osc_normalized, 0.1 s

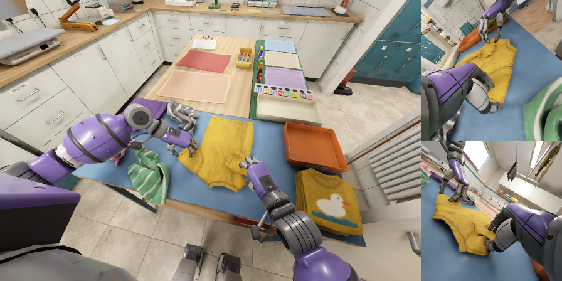R 350 -57 35, 51 27 -82, 72 39 57, 26, tips 15 26 124, 21 67 125, 4 68 125, -13 68 122. L 383 183 17, 0 0 -100, -24 97 0, 38, tips 15 -20 124, 21 -74 125, 4 -73 125, -13 -74 122. Base. Camera 121 16 501, 58 13 -80, 21 -98 0

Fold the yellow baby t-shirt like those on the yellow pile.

[0.021, 0.003, 0.000, 0.000, 0.000, 0.000, 0.45, 0.000, 0.000, 0.000, 0.000, 0.000, 0.000, 0.000, 0.000, 0.000, 0.000, 0.000, 0.000, 0.000, 0.000, -0.004, 0.000, 0.000, 0.000, 0.20, 0.000, 0.000, 0.000, 0.000, 0.000, 0.000, 0.000, 0.000, 0.000, 0.000, 0.000, 0.000, 0.000, 0.000, 0.000]
